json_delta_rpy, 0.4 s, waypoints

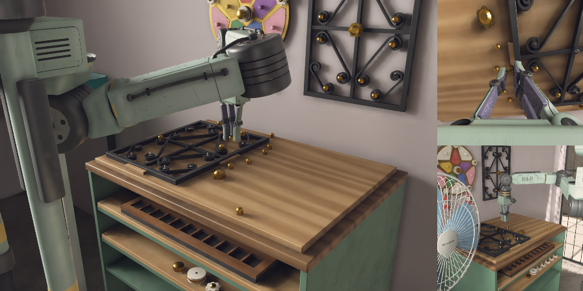R 695 -7 98, 0 -1 -100, 15 99 -1, 14. Base. Camera -136 -697 477, 70 62 -36, 66 -75 -2

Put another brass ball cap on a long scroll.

{"arm": {"position": {"x": -31.7, "y": 59.4, "z": -18.9}, "rotation": {"roll": 0.3, "pitch": 0.4, "yaw": 0.0}, "grip": 0.06}, "base": {"forward": -0.3, "left": 0.3, "turn_left": 0.0}}
